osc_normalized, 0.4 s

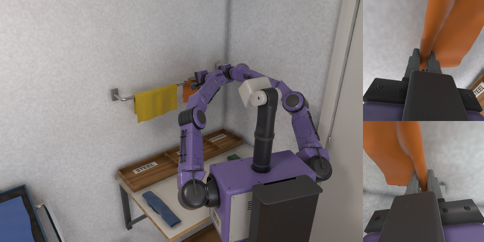R 792 -102 450, 89 33 -30, 28 11 95, 19. L 736 48 450, 89 33 -30, -28 -11 -95, 18. Base. Camera -752 485 1001, 87 -22 -45, -26 -97 -3

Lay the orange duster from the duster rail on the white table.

[-0.031, -0.013, 0.010, 0.000, 0.000, 0.000, 0.66, -0.029, -0.012, 0.010, 0.000, 0.000, 0.000, 0.65, 0.000, 0.000, 0.000]
